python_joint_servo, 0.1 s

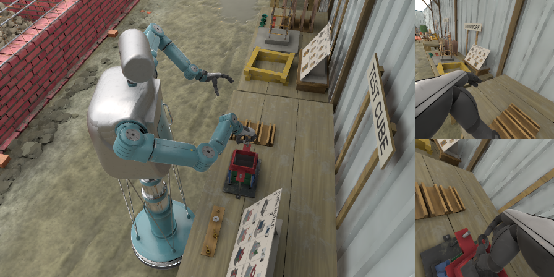R joints 64 -2 -86 68 29 -67 68, 508 87 192, -1 0 -100, 98 20 -1, 14, tips 17 26 107, 17 66 108, 6 44 66. L joints 67 94 -107 121 -18 -36 173, 418 435 275, 63 -44 -64, -58 -82 0, 96, tips 15 26 115, 21 -119 116, 4 -120 117. Torso joints 489. Base. Camera 329 -1013 1421, -1 68 -73, 100 -1 -2
right.servo_j([1.112, -0.037, -1.508, 1.190, 0.500, -1.172, 1.186])
right.gripper.move(0.014)
right.move_thumb(0.017, 0.026, 0.107)
right.move_index(0.017, 0.066, 0.108)
right.move_middle(0.006, 0.044, 0.066)
left.servo_j([1.165, 1.645, -1.864, 2.115, -0.314, -0.633, 3.019])
left.gripper.move(0.096)
left.move_thumb(0.015, 0.026, 0.115)
left.move_index(0.021, -0.119, 0.116)
left.move_middle(0.004, -0.120, 0.117)
torso.move(0.489)
base.move(0.000, 0.000, 0.000)

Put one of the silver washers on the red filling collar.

right.servo_j([1.106, -0.161, -1.503, 0.966, 0.509, -1.069, 1.119])
right.gripper.move(0.000)
right.move_thumb(0.016, 0.028, 0.105)
right.move_index(0.018, 0.061, 0.106)
right.move_middle(0.006, 0.044, 0.065)
left.move_thumb(0.016, 0.027, 0.115)
